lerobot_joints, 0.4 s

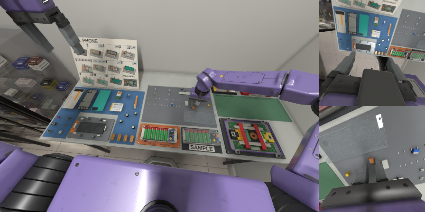R joints 117 35 50 104 87 74 -138, 492 -159 839, 0 0 -100, 11 99 0, 22. L joints 170 55 41 94 6 -143 84, 406 346 1198, 0 0 -100, 0 -100 0, 94. Torso joints 680. Base. Head 7 58. Camera 119 9 1382, 53 7 -85, 12 -99 0
{"right_j1.pos": 117.0, "right_j2.pos": 35.0, "right_j3.pos": 49.6, "right_j4.pos": 103.6, "right_j5.pos": 87.0, "right_j6.pos": 74.4, "right_j7.pos": -138.0, "right_grip.pos": 23, "left_j1.pos": 169.8, "left_j2.pos": 54.5, "left_j3.pos": 41.1, "left_j4.pos": 94.3, "left_j5.pos": 5.9, "left_j6.pos": -143.0, "left_j7.pos": 84.3, "left_grip.pos": 100, "t1.pos": 680.2, "forward.pos": 0.0, "left.pos": 0.0, "turn_left.pos": 0.0, "pan.pos": 7.1, "tilt.pos": 57.9}

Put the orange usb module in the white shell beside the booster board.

{"right_j1.pos": 115.0, "right_j2.pos": 34.6, "right_j3.pos": 49.1, "right_j4.pos": 103.3, "right_j5.pos": 86.0, "right_j6.pos": 72.3, "right_j7.pos": -137.2, "right_grip.pos": 23, "left_j1.pos": 169.8, "left_j2.pos": 54.5, "left_j3.pos": 41.1, "left_j4.pos": 94.4, "left_j5.pos": 5.9, "left_j6.pos": -143.0, "left_j7.pos": 84.3, "left_grip.pos": 100, "t1.pos": 680.2, "forward.pos": -0.2, "left.pos": 0.0, "turn_left.pos": 0.0, "pan.pos": 7.1, "tilt.pos": 57.9}
